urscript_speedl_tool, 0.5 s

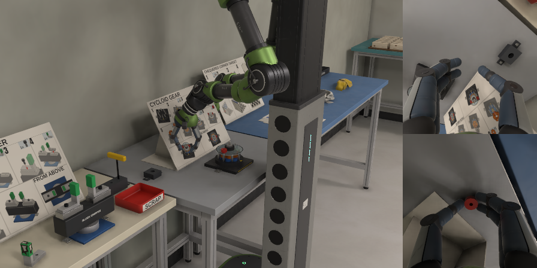R 46 838 2349, 0 100 0, 91 0 43, 20, tips 0 -19 145, 12 18 146, -12 19 146. L -56 725 1823, -1 100 0, -99 -1 15, 30, tips 0 24 145, 12 -24 146, -12 -23 146. Base. Camera 856, 0 35 94, 100 0 0

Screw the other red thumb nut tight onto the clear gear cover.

speedl(in_tool([0.000, 0.000, 0.000, 0.00, 0.00, 0.00]), a=5) # right
rq_move(251) # right
set_thumb([0.000, 0.014, -0.005]) # right
set_index([0.000, -0.009, -0.003]) # right
set_middle([0.000, -0.007, -0.003]) # right
speedl(in_tool([0.000, 0.000, 0.000, 0.00, 0.00, 0.00]), a=5) # left
rq_move(194) # left
set_thumb([0.000, 0.000, 0.000]) # left
set_index([0.000, 0.000, 0.000]) # left
set_middle([0.000, 0.000, 0.000]) # left
set_base([0.000, 0.000, 0.000])
